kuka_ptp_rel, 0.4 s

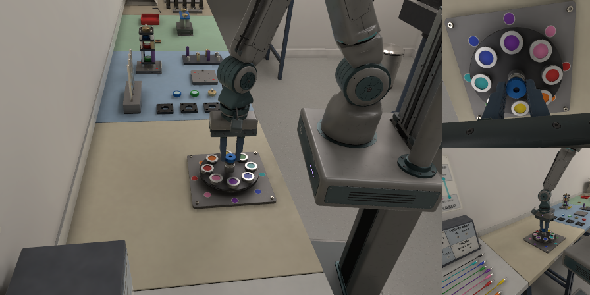R joints 0 21 23 135 -18 27 -60, 385 125 928, 0 0 -100, 99 14 0, 27. Torso joints 555. Base. Camera 415 879 1490, 0 -81 -58, -100 -3 5

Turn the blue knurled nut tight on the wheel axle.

PTP_REL {A1 -10.63, A2 -1.12, A3 -11.80, A4 0.19, A5 9.26, A6 -1.05, A7 38.19}
GRIP(0.1)
